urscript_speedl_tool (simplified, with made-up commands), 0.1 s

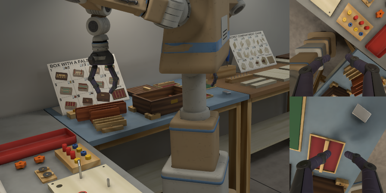R 338 482 1906, 0 100 0, 75 0 -66, 31, tips 0 -24 146, 0 23 147. L -171 306 1221, 0 100 0, -95 0 30, 34, tips 0 26 146, 0 -25 147. Base. Camera 1381, -2 27 96, 100 7 0

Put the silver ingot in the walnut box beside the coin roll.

right: speedl(in_tool([0.206, 0.101, 0.051, 0.01, 0.02, 0.96]), a=5)
right: rq_move(194)
right: set_thumb([0.000, 0.000, 0.000])
right: set_index([0.000, 0.000, 0.000])
left: speedl(in_tool([0.000, 0.000, 0.000, 0.00, 0.00, 0.00]), a=5)
left: rq_move(186)
left: set_thumb([0.000, 0.000, 0.000])
left: set_index([0.000, 0.000, 0.000])
set_base([0.000, 0.000, 0.00])
